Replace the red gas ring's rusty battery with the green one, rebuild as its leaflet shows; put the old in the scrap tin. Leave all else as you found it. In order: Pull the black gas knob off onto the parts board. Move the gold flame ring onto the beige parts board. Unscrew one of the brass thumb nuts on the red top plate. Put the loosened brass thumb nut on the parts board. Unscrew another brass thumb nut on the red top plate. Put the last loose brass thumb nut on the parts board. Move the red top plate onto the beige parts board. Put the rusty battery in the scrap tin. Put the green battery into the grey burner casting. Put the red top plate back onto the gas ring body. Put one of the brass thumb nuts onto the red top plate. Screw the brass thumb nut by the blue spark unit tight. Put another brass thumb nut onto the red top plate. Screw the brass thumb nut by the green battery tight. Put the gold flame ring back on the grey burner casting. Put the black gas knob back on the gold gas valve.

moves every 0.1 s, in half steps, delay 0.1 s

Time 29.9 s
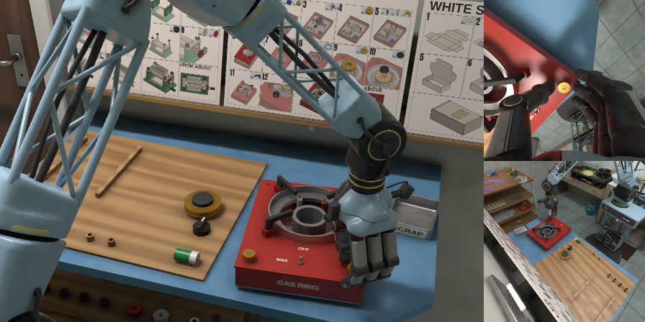C533 R552689459499600500529500404033t500470676i530527678m500527678r470527678e469544435

R500500500498604498500
R500500500498602500500t500505500i500496500m500496500r500497500
R500502498498602500500t500506500i500495500m500494500r500495500
R502500498500590500500t500506500i500495500
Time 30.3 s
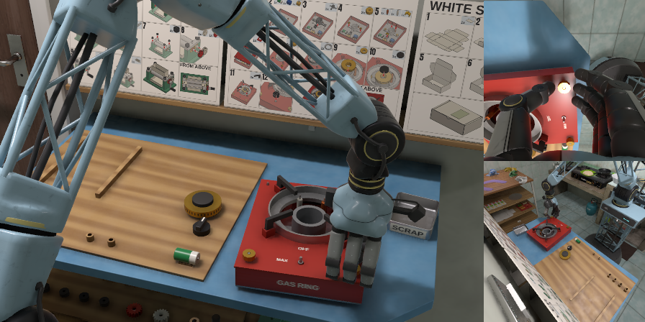C533 R552689459499600500458500409032t500471676i530526678m500527678r470526678e464548443

R500500500500554500500t500506500i500495500m500494500r500495500
Rt500502500i500499500m500499500r500499500
Rt500506498i500498499m500497499r500498499
R500500500498486500500t500509497i500496499m500495498r500497499
